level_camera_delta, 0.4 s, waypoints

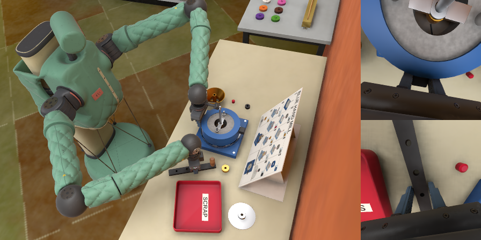R -87 1274 662, 0 100 0, -13 0 99, 34. L -46 1218 882, 0 100 0, -39 0 -92, 28. Base. Camera 1288, -10 80 59, 99 12 0

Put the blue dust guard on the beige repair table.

R500501500500500500514 L500495500500500500472 B500500500
